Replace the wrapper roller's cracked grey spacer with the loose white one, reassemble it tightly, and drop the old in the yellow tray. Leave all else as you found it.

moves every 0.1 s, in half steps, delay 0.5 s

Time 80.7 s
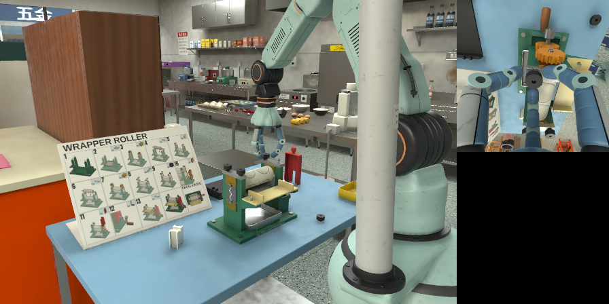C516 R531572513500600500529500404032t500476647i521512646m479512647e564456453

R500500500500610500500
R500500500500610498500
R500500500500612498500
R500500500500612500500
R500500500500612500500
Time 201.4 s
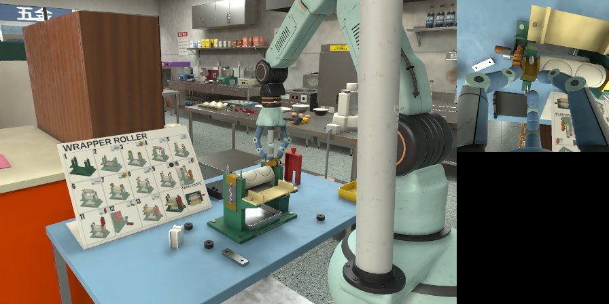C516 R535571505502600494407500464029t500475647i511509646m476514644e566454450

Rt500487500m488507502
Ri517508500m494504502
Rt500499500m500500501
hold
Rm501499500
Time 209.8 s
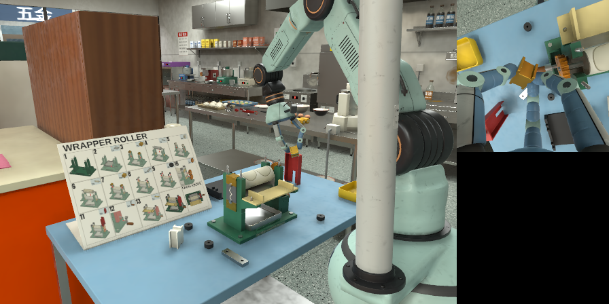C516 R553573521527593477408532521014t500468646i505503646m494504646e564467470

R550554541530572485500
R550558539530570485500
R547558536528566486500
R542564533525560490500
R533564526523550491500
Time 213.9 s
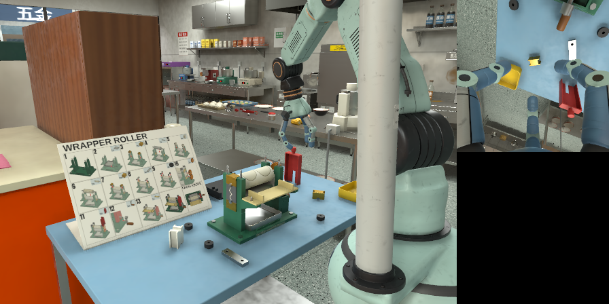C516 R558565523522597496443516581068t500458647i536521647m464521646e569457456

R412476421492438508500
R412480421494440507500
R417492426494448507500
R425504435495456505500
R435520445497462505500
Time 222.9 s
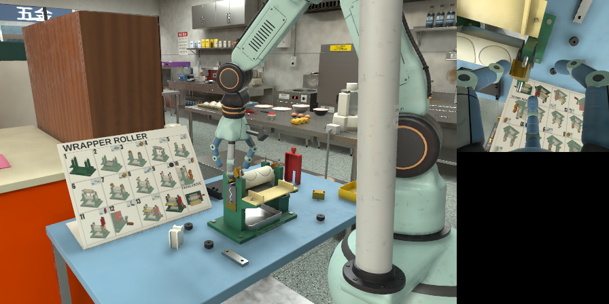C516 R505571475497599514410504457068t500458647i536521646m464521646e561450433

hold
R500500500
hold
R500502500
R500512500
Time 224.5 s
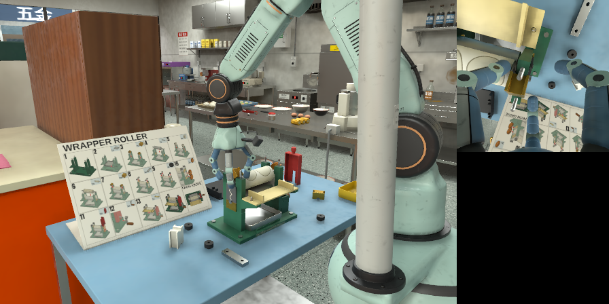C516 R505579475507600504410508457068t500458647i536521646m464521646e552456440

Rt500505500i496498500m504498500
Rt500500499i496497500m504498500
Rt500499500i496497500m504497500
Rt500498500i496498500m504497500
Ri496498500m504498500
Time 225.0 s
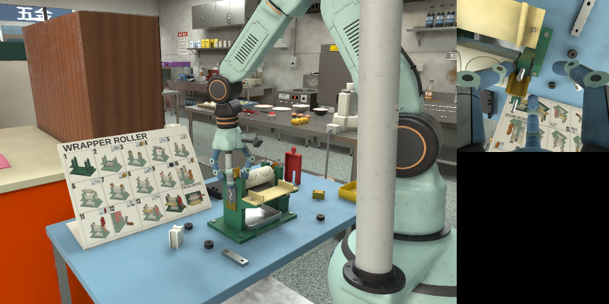C516 R505579475507600504410508457058t500463647i532519647m468519646e552456440

Ri496498500m504498500
Ri496498500m504498500
Ri496498500m504498500
Ri496498500m504498500
Ri496498500m504498500
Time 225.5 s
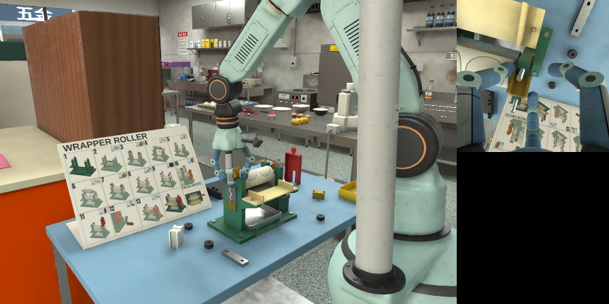C516 R505579475507600504410508457049t500463647i526515646m474515646e552456440

Ri496497500m504497500
Ri496497500m504497500
Ri496497500m504497500
Ri496498500m504498500
Ri496498500m504498500
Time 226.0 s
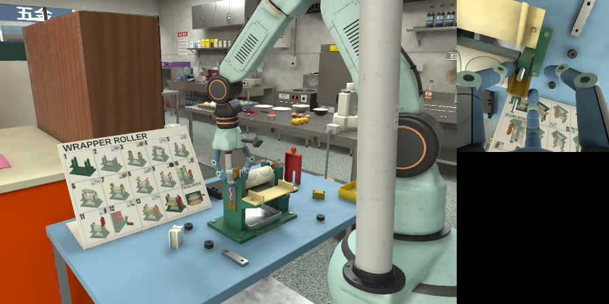C516 R505579475507600504410508457041t500463647i521512647m479512646e552456440

Ri496498500m504498500
Ri496498500m504498500
Ri495498500m504497500
Ri495497500m504497500
Ri495497500m505497500
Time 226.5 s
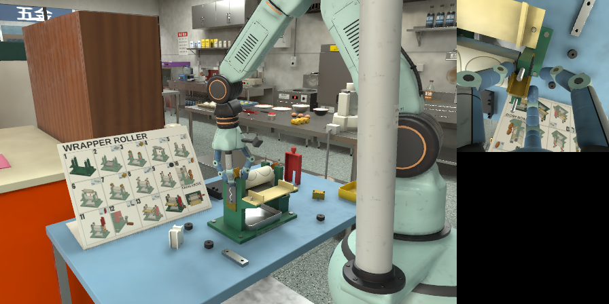C516 R505579475507600504410508457033t500463647i516509647m484509647e552456440

Ri495497500m505497500
Ri495497500m505497500
Rt500501500i499499499m502498499
Rt500508498i492495494m509494494
Rt500512497i488493492m512492492
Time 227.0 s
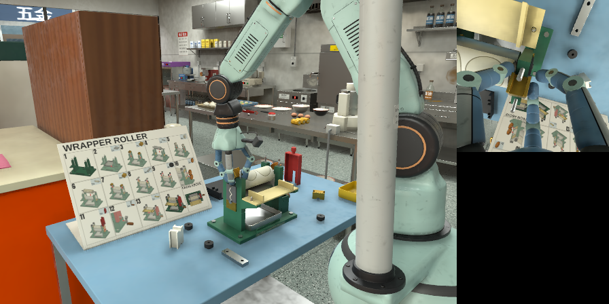C516 R505579475507600504410508457024t500463647i510506647m490506647e552456440

Ri488494493
R500500500
Rt500509497i487495492m513492491
Rt500511497i485494491m515491490
Rt500512496i483494489m516491488
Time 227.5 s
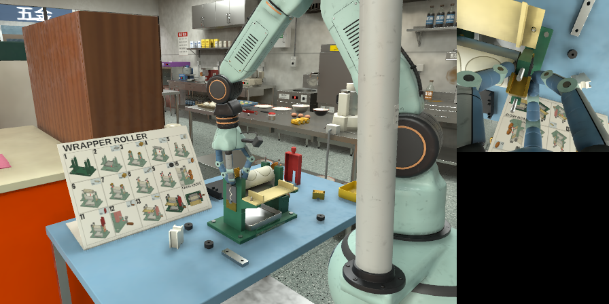C516 R505579475507600504410508457016t500465646i506502646m494504646e552456440

Rt500513496i482494489m517490488
R498498500501500502500t500516495i479494486m520489485
R499488498514500512500t500517494i478493484m521488483
R501478496524500520500t500518493i477493484m522488483
R499472496517500516500
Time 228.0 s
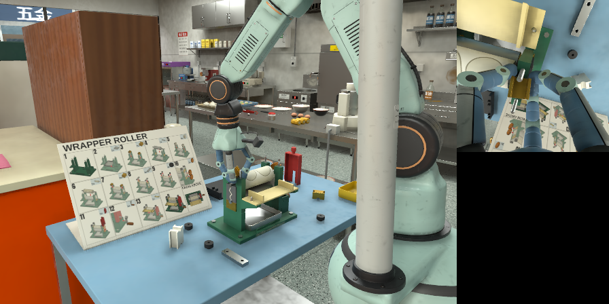C516 R505579475507600504410508457012t500468646i505498645m495502645e552456440

R499472498i476493484
R500476500t500508497i478498487m521488484
R500478500i484500491m516486486
R502486499t500492506i516515515m490501507
Rt500492506m488504507
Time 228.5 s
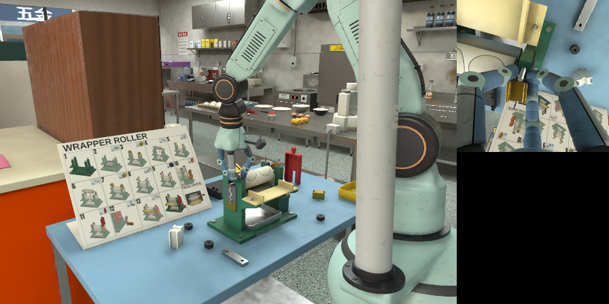C516 R505576475497599515410503457005t500480642i502491642m498500644e558452435

Rt500496505
Rt500507503
R500500500t500476506
Rt500453501
Rt500465499
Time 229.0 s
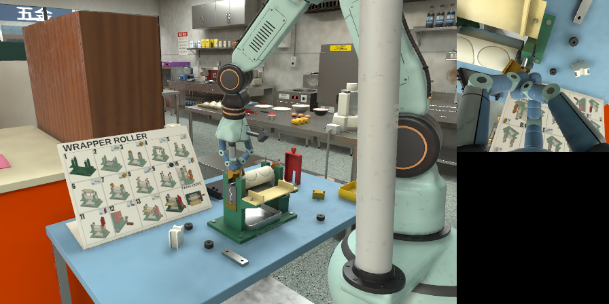C516 R505571475497599515410503457010t500482644i488489635m504501644e561450433

Rt500492497
Rt500498498
Rt500499499
R500500500t500510500i504505500m499500499
Rt500511500i530520500m473515499
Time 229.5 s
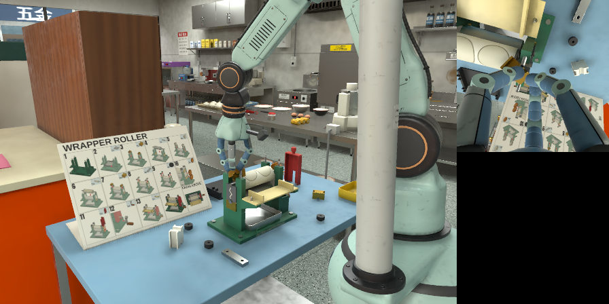C516 R505571475497599515410503458023t500454650i502498645m494507648e561450433

Rt500507500i531520500m471516499
hold
Rt500499500
hold
hold
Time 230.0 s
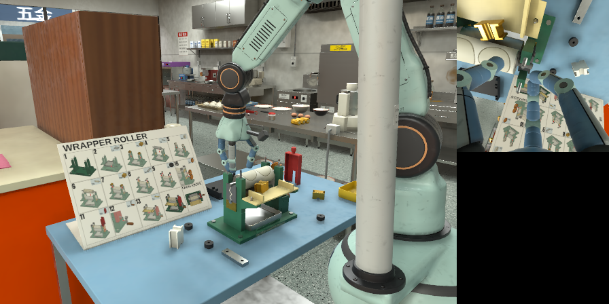C516 R505571475497599515410503458029t500458647i511505647m489507648e561450433

hold
R498502501493500494500
R497504503486500488500
R497504505485500486500
R497504503487500487500
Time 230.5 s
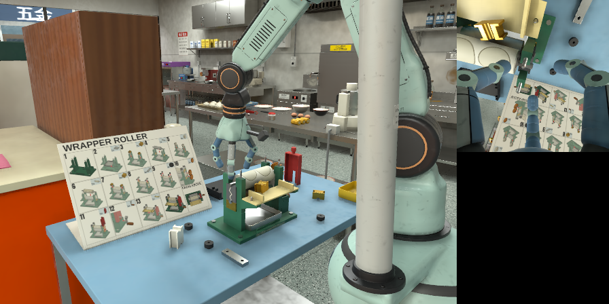C516 R505571475497599515410503458068t500458647i537520647m464521647e561450433

R498504501492500492500
hold
hold
hold
R500510500
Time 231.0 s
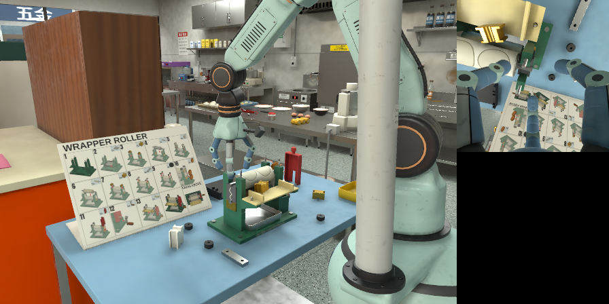C516 R505572475506600505410507457068t500458647i537521647m464521647e556453437

R500522500
R500526500
R502524500
R502520500
R500516498
R500510500
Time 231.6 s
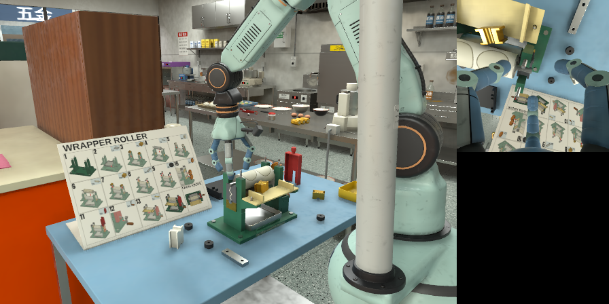C516 R505574475507600504410508457068t500458647i537521647m464521647e554454439

hold
hold
Rt500505500i495498500m505497500
hold
Rt500505500i495497500
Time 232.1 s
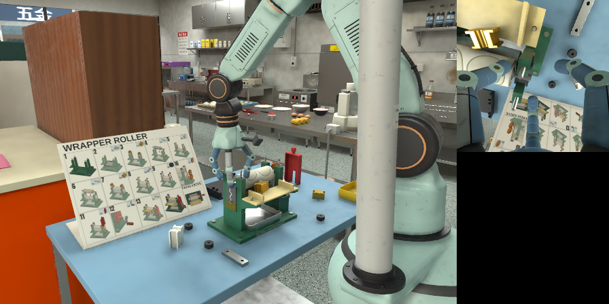C516 R505579475507600504410508457068t500458647i537521647m464521647e552456440

Rt500506500i495497500m505497500
Rt500506500i495497500m505497500
Rt500506500i495497500m505497500
Rt500506500i494497500m505497500
Rt500503499i494497499m505497499
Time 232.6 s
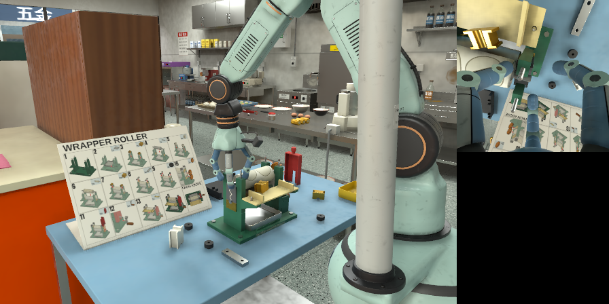C516 R505579475507600504410508457059t500462647i533519647m468518647e552456440

R498500500t500501499i494497499m505497499
Ri495497499m505497499
Ri496497500m504498500
Ri496498500m504498500
Rt500501500i496498501m503498501
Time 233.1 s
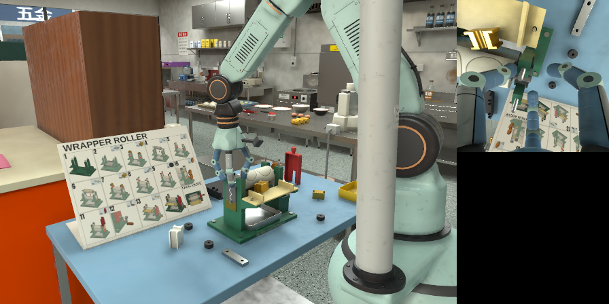C516 R505579475507600504410508457043t500468647i524514647m476514647e552456440

Ri496498500m504498500
Ri496497500m504497500
Ri495497500m505497500
Ri495497500m504497500
Ri495497500m505497500
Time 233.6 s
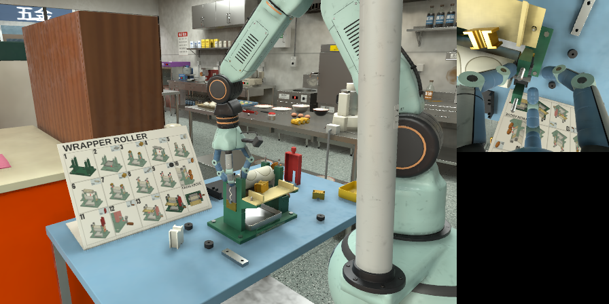C516 R505579475507600504410508457035t500467647i519511647m481511647e552456440

Ri495497500m505497500
Ri495497500m505497500
Ri495497500m505497500
Ri495497500m505497500
Ri495498500m505497500
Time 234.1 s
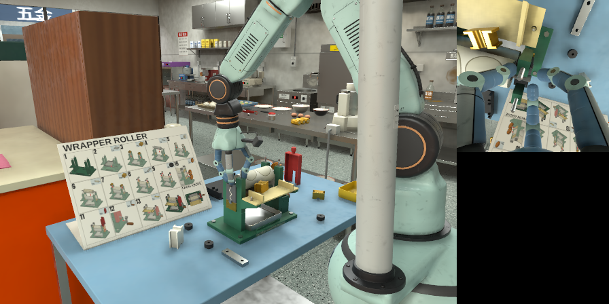C516 R505579475507600504410508457025t500467647i512506647m488507647e552456440

Rt500505499i496498497m504498497
Rt500511497i489494492m511494492
Rt500518494i481490485m519490485
Rt500521491i477489482m522489482
Rt500519492i478491484m522492484
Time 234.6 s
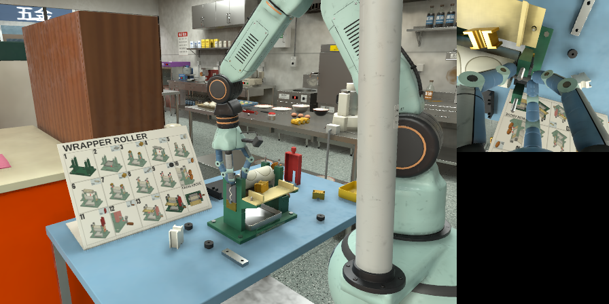C516 R505579475507600504410508457016t500467647i506503648m493503648e552456440

Rt500519492i477492484m522493485
hold
hold
hold
R497488497514500512500
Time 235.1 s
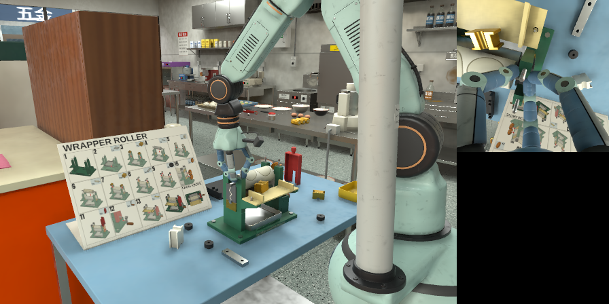C516 R505579476507600504410508457011t500471646i505498644m495496644e552456440

R497478495524500520500
R498472493519500517500i481491485
R498474493t500513495i488490489m509503497
R500474498
R502478500t500503500i491492492m500505505
R502486500t500506498i489491490m502504503
Rt500501505i511503506m483515516
Rt500497507
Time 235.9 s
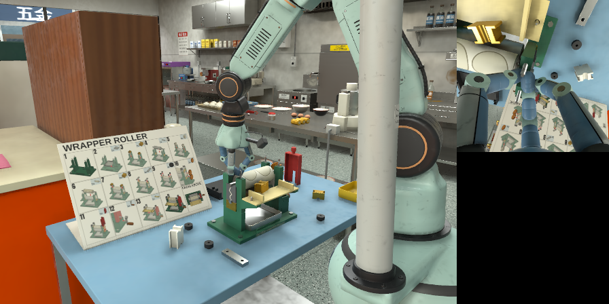C516 R505575475497599515410504457011t500486641i493499640m513487630e559451434

Rt500462508i510502506
Rt500479505i513504502m477516511
Rt500497497i520508500m471519507
Rt500500495i527512499m467523504
Rt500492496i526513499m472518501
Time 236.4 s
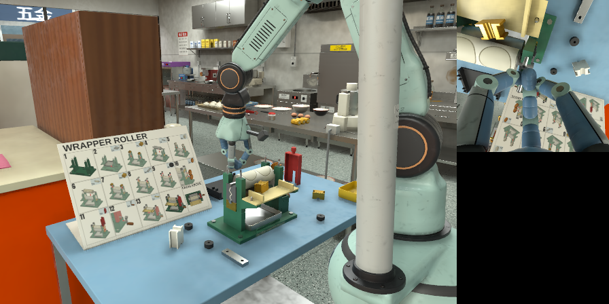C516 R505571475497599515410504458004t500487646i499504645m511491636e561450433

Rm482511500
Rt500493500
hold
hold
hold
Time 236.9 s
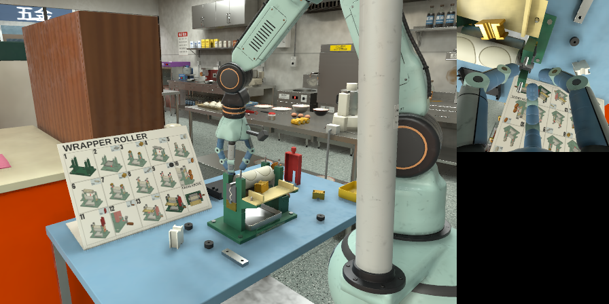C516 R505571475497599515410504458041t500468647i523515647m477513647e561450433

hold
R498502500493500494500
R498502501486500488500
R497504503485500486500
R497504503485500486500
hold
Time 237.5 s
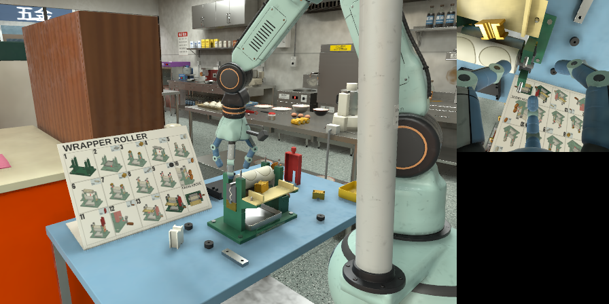C516 R505571475497599515410504458068t500458646i536521646m464521647e561450433

R500502500497500497500
hold
hold
R500476500501530502500
R500454500501562504500t500505499i493496499m507496498
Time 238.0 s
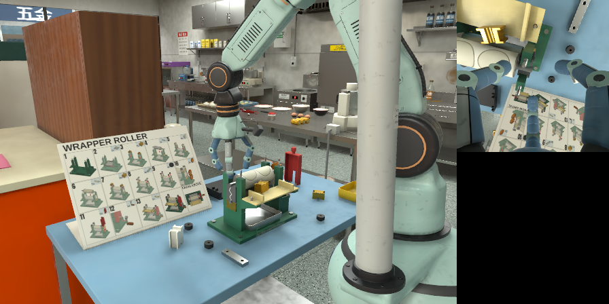C516 R504572475507600504410508457068t500458646i536521646m464521647e556453438

R502444500501582506500t500503500i497498500m502499500
R504444501501592506500t500508499i491495499m509494498
R506444501501596506500t500500501i501501501m499501501
R508450502499596504500i502501501
R514454503497598503500
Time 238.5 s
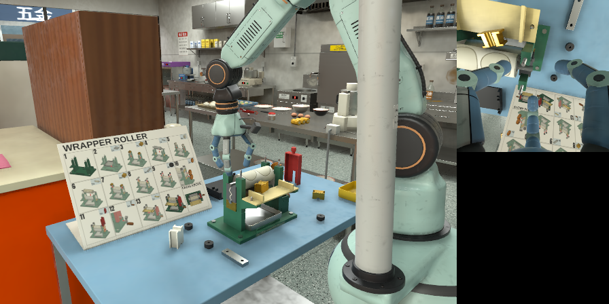C516 R504567475506600502403507478066t500459646i535520646m465520646e558452436

R521462505497596503500
R532478506495598503500m499500500
R538494505494598501500
R539510507494598499500
R535522506492596498500
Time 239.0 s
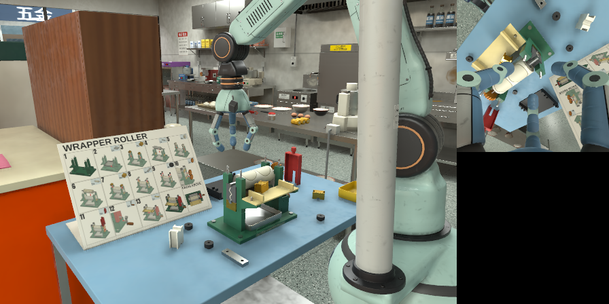C516 R506553476502600498422502563060t500462647i533519647m467519647e567448432

R534528506492598498500
R532530506492596498500
R532530506490598498500
R532532504489596495500
R532534504487596493500
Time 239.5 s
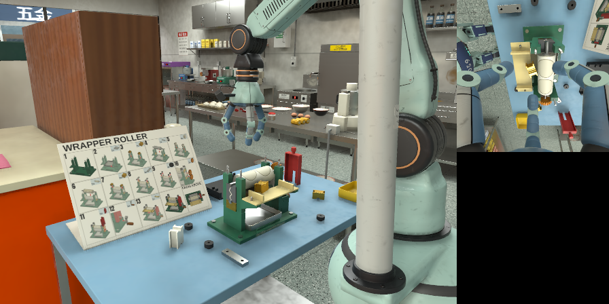C516 R516552477497600493502507600061t500462647i534519647m467519647e572447430

R532534506487598493500
R532536506487596493500
R534542506485596492500
R530546505486594490500
R526550504484592490500
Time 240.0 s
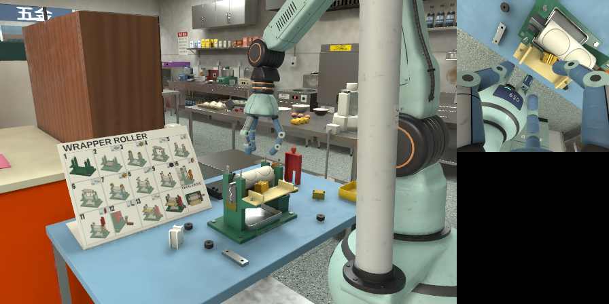C516 R525562478491599488585514550061t500462647i534519647m467519647e573447432

R518548502486576490500
R510542502489558493500
R504524501495532497500
hold
hold
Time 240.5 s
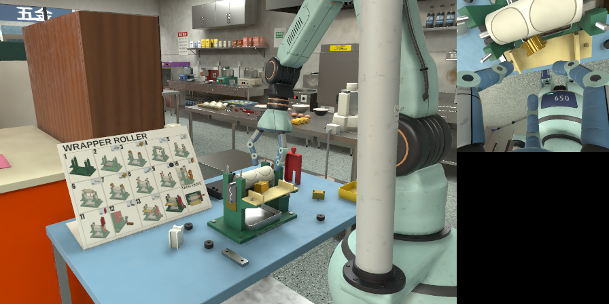C516 R532572480487598483595508471061t500462647i534519647m467519647e572449438

hold
R498510501
R498520501502500499500
R498522501
R498520500
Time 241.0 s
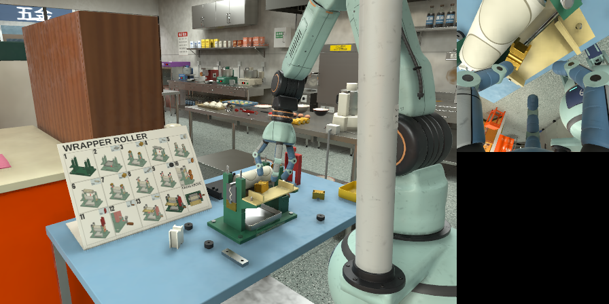C516 R534578480485597482584503446061t500462647i534519647m467519647e570451443

R500516500
R500512500
R505508497
R508502494
R510498494
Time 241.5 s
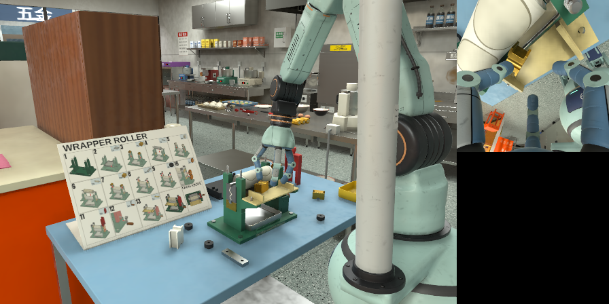C516 R533582480486598483584503446061t500462647i534519647m467519647e568452445

R512498493
R512500493
R510500494
R510500494
R510500492
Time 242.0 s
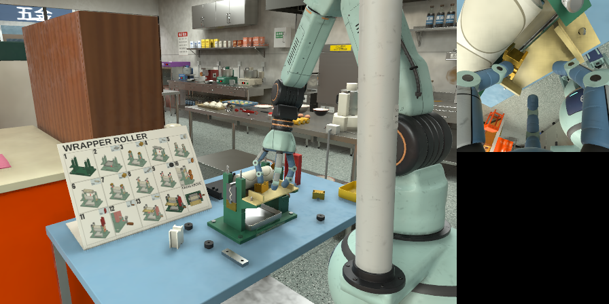C516 R535584479485598483584503446061t500462647i534519647m467519647e568452446

R510500492
R510498494
R507492498
R502486499
R500484500
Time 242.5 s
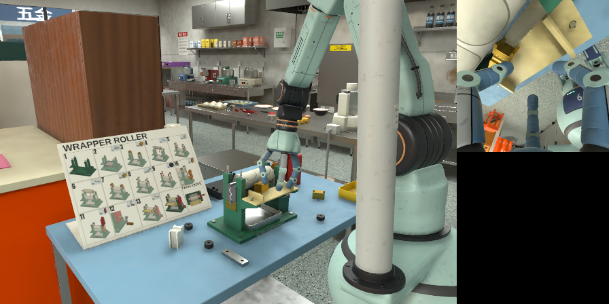C516 R538584477485598483584503446061t500462647i534519647m467519647e569451444

R500484500
R500488500
R500496500
hold
hold
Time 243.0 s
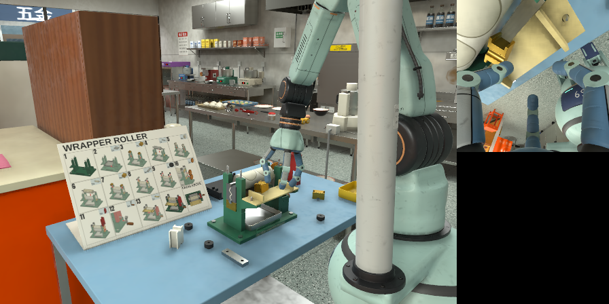C516 R539581476485598483584503446061t500462647i534519647m467519647e571450442

R490500508
R480500514500500502500
R475504517
R478510515501502502500
R485516511
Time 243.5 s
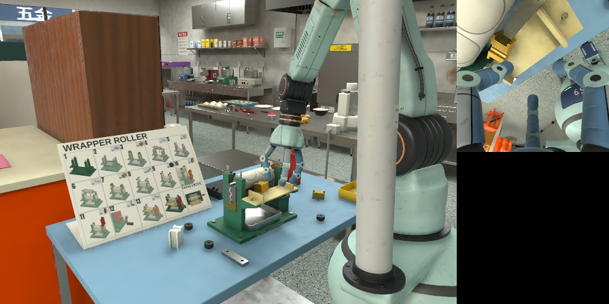C516 R539580476486598483584503446061t500462647i534519647m467519647e572450441

R493522502
R498518501
R500514500500500502500
hold
hold
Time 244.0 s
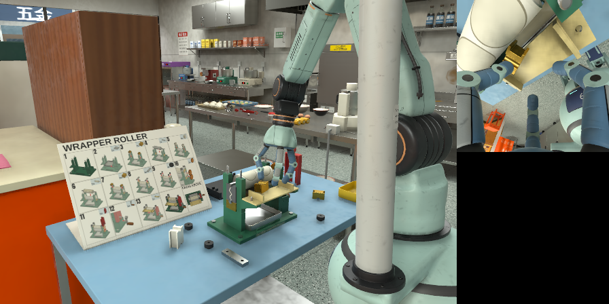C516 R533583480484597484584505445061t500462647i534519647m467519647e569452445

hold
hold
R505502497t500500499
R507502496
R510502494
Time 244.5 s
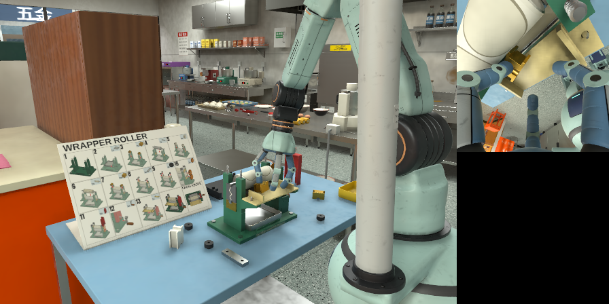C516 R533585480483597484584505445062t500461647i534519647m467519647e568453447

R510502494
R507502496
Rt500503500
hold
Rt500504500
R500502498
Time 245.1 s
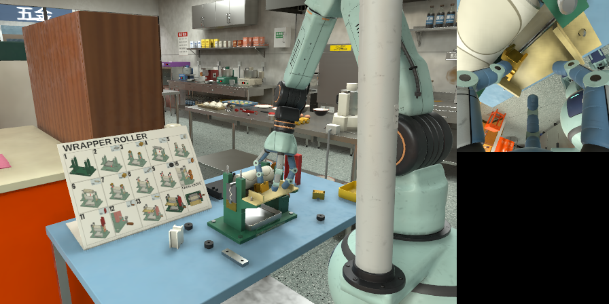C516 R535585479483597484584506445063t500459646i534519647m467519647e568452446

R501502494t500504500
R502504492t500504500
R500504490
R500504490
R500504490
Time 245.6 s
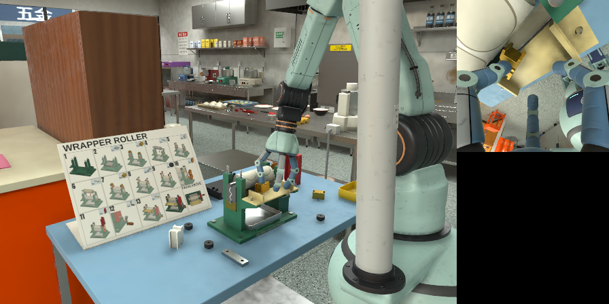C516 R535585479483597484584506445062t500460646i534519647m467519647e569452446

R498504489
R500504492
hold
hold
Rt500501500
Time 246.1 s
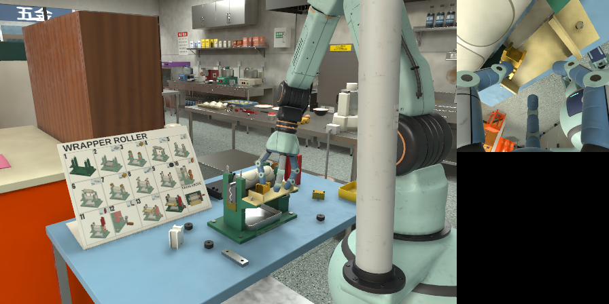C516 R535585477482597484583506445061t500462646i534519647m467519647e569452445

R501504496
R500504492
R499504487
R499504485
R499504485t500500501
R499504485
R500504484
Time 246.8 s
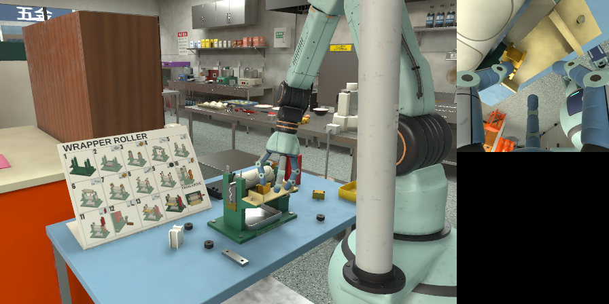C516 R535585476483597484583506445061t500462646i534519647m467519647e569451444

R500504484
R499502485t500501500
R498494491
R499486498
R498478501
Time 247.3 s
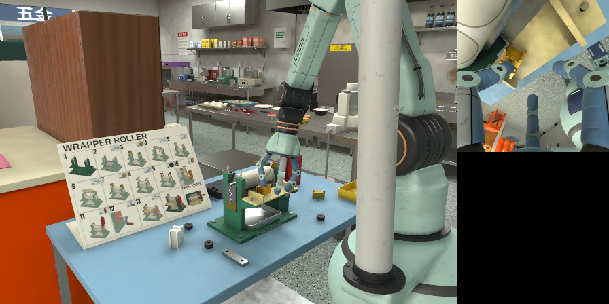C516 R535585473482597484583506445062t500461647i534519647m467519647e570450442

R495478503t500500499
hold
R498496501t500499500
R500500500
hold
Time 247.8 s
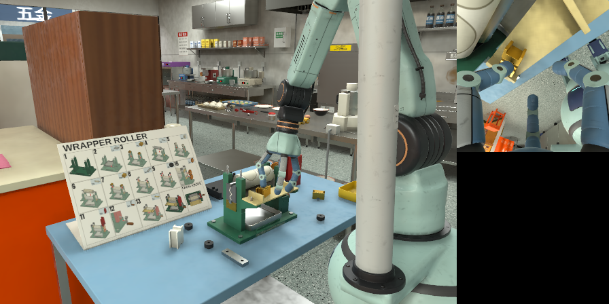C516 R535582471483597484584505445061t500462647i534519647m467519647e571449439

hold
hold
R493500511496500499500t500503499i496498499m504498499
R489500522492500500500t500509498i489494497m511494497
R486506525487500501500t500505499i495497499m505497499
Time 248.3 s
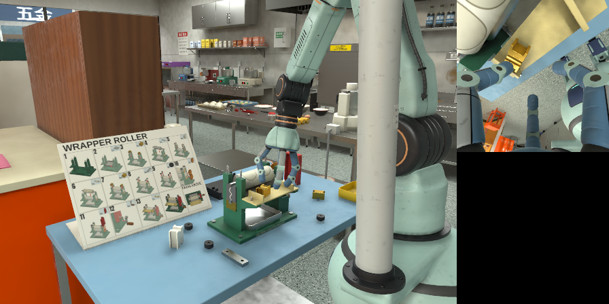C516 R534580471483597484584505445062t500461647i534519647m467519647e572449438

R486512523487500501500t500499501i502501501m498501501
R490518516492500500500t500496501
R494524507
R498524501
R500520500
R500510500
